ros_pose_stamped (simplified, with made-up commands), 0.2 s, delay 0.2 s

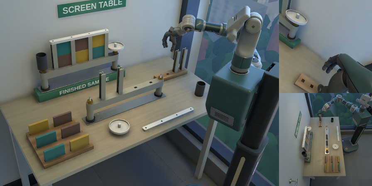R 580 -331 241, 2 0 -100, 96 -28 2, 39, tips 14 20 124, 23 74 125, 6 73 126, -10 40 66, -21 39 60. Base. Camera -256 1100 1073, 47 -66 -58, -78 -62 7
pose: {position: {x: 0.5799, y: -0.3305, z: 0.2413}, orientation: {x: 0.799, y: 0.601, z: 0.008, w: 0.009}}
gripper: {position: 0.0389}
thumb: {thumb_x: 0.0144, thumb_y: 0.0197, thumb_z: 0.1242}
index: {index_x: 0.0235, index_y: 0.0737, index_z: 0.1252}
middle: {middle_x: 0.0063, middle_y: 0.0734, middle_z: 0.1256}
ring: {ring_x: -0.0096, ring_y: 0.0400, ring_z: 0.0657}
little: {little_x: -0.0211, little_y: 0.0390, little_z: 0.0596}
base: {forward: 0.0000, left: 0.0000, turn_left: 0.000}

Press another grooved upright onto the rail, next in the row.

pose: {position: {x: 0.5757, y: -0.4238, z: 0.2240}, orientation: {x: 0.800, y: 0.600, z: 0.008, w: 0.010}}
gripper: {position: 0.0392}
thumb: {thumb_x: 0.0145, thumb_y: 0.0198, thumb_z: 0.1242}
index: {index_x: 0.0233, index_y: 0.0744, index_z: 0.1250}
middle: {middle_x: 0.0055, middle_y: 0.0739, middle_z: 0.1256}
ring: {ring_x: -0.0097, ring_y: 0.0402, ring_z: 0.0652}
little: {little_x: -0.0208, little_y: 0.0389, little_z: 0.0596}
base: {forward: 0.0000, left: -0.0001, turn_left: 0.000}
